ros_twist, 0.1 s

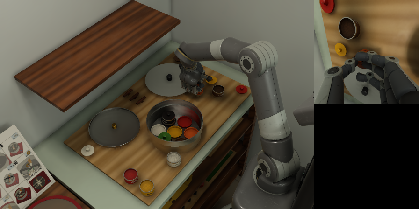R 540 -319 66, -3 -30 -95, 14 94 -30, 10, tips 0 -35 180, 30 -16 152, 0 -2 168, -30 -16 152. Base. Camera 4 872 1321, 37 -58 -73, -86 -50 -4

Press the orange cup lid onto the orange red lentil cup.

twist: {linear: {x: -0.001, y: 0.001, z: -0.024}, angular: {x: 0.06, y: -0.01, z: -0.01}}
gripper: {position: 0.000}
thumb: {thumb_x: 0.000, thumb_y: 0.000, thumb_z: 0.000}
index: {index_x: 0.000, index_y: 0.000, index_z: 0.000}
middle: {middle_x: 0.000, middle_y: -0.022, middle_z: -0.007}
ring: {ring_x: 0.000, ring_y: 0.000, ring_z: 0.000}
cmd_vel: {linear: {x: 0.000, y: 0.000}, angular: {z: 0.00}}
